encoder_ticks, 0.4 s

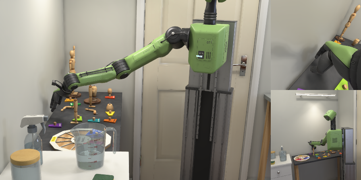R joints 26 52 47 -80 118, 394 -747 75, 23 -32 -92, -73 -68 5, 22, tips 15 21 124, 15 72 125, 6 43 74, -10 40 66. Torso joints 715. Base. Camera 1817 313 651, -89 -36 -26, -38 92 2
2341,2636,2586,1141,3389,22,15,21,124,15,72,125,6,43,74,-10,40,66,715,0,0,2048

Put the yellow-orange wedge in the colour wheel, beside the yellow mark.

2341,2637,2584,1143,3389,22,15,21,124,15,73,125,6,43,74,-10,40,66,715,1,0,1904
